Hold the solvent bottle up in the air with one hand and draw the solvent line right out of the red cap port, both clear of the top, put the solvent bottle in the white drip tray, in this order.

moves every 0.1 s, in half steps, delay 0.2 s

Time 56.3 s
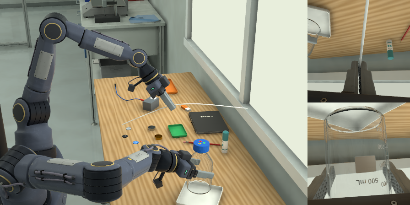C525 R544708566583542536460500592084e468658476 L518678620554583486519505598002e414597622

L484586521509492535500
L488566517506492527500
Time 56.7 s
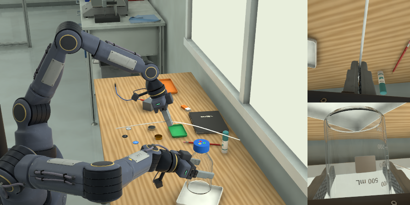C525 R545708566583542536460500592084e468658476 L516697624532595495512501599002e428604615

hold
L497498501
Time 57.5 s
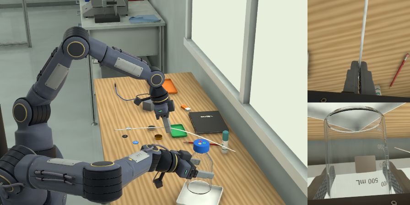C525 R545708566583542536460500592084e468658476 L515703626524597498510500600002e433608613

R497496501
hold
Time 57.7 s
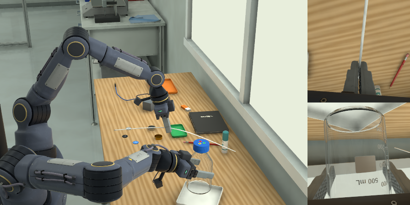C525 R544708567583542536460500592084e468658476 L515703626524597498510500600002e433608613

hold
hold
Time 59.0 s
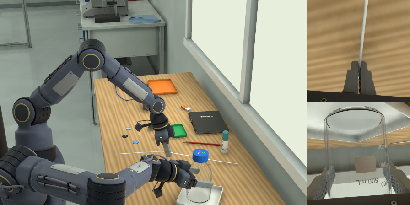C525 R544718567583542536460500592084e469667476 L515732626524597498510500600002e445619613

hold
hold
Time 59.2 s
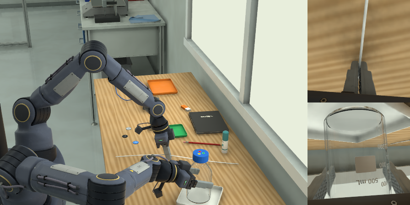C525 R544718567583542536460500592084e469667476 L515734626524597498510500600002e447621614

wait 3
L499498502
hold
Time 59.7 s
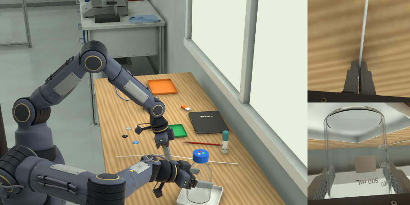C525 R544718566583542536460500592084e469667476 L515734626524597498510500600002e447621614

hold
L497498501
hold
R497498501500500500525 L497498501500500500538
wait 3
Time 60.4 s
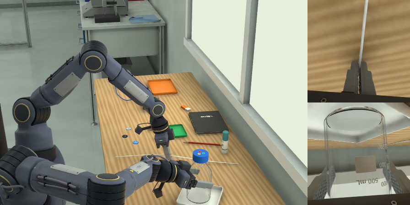C525 R544718567583542536460500592084e469667476 L515734626524597498510500600002e447621614

hold
hold
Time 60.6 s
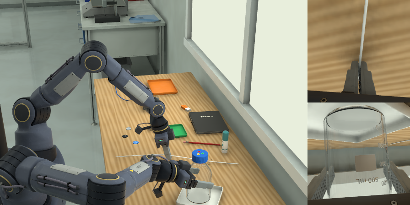C525 R544718567583542536460500592095e469667476 L515734626524597498510500600002e447621614

hold
hold
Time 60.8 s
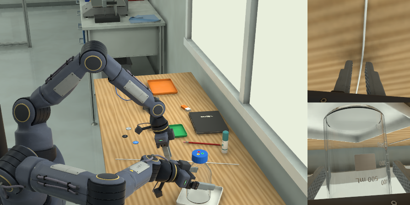C525 R544718567583542536460500592109e469667476 L515734626524597498510500600035e447621614

R496498500 L497496501500500500540
R486494496 L496486500500500500540
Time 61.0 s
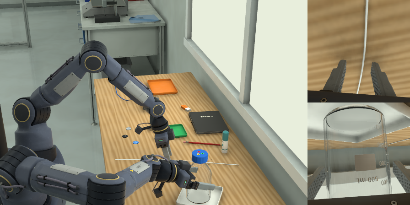C525 R544718567583542536460500592109e469667476 L515734626524597498510500600040e447621614

R474486490 L489472500500500500540
R454474480 L483450499500500500540
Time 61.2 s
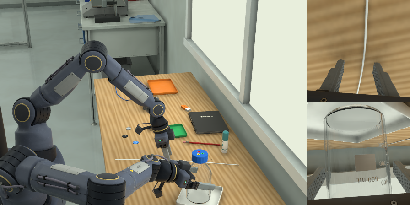C525 R544718567583542536460500592109e469667476 L515734626524597498510500600054e447621614

R435464473 L476428500500500500530
R424460469 L472414499
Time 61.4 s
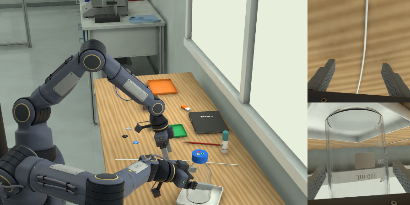C525 R542717566583542536460500592109e468666475 L514731626524597498510500600080e445619613

R422460470 L470410500
R426462469e457452468 L472414499500500500500e446460494
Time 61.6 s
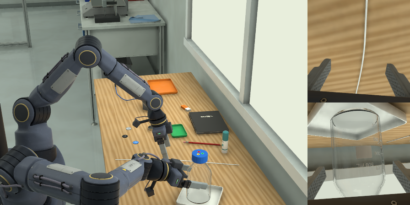C525 R533713562583542536460499592109e463660468 L511722626524597498510500600104e437611613

R430464471 L474420499e450466495
R443470477 L480438500e461474498
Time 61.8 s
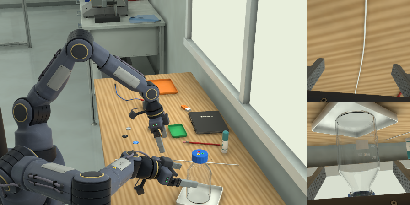C525 R527709559583542536460500592109e460658466 L509715625524597498510500600110e434609613

R463480486 L487464501e478486501
R483490495 L495482502e491496500
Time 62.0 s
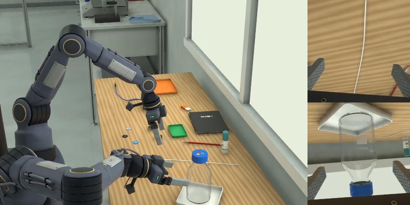C525 R520706556583542536460500592109e455653463 L506706625524597498510500600110e428605613

hold
hold
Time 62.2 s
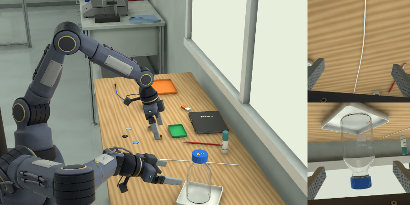C525 R516704554583542536460500592109e453650461 L505702625524597498510500600110e426603613

hold
hold
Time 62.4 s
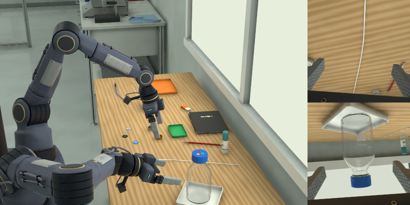C525 R515703554583542536460500592109e452650461 L505701625524597498510500600110e425603613

hold
hold
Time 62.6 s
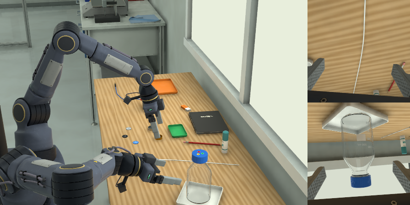C525 R515703554583542536460500592109e452650461 L505701625524597498510500600110e425603613

hold
hold
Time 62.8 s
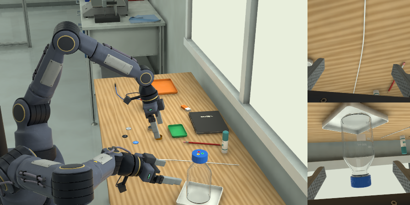C525 R515703554583542536460500592109e452650461 L505701625524597498510500600110e425603613

hold
hold
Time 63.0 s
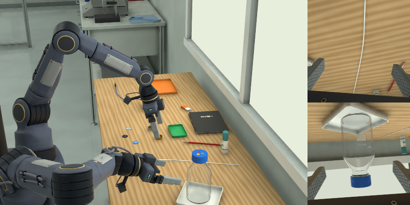C525 R515703554583542536460500592109e452650461 L505701625524597498510500600110e425603613

done
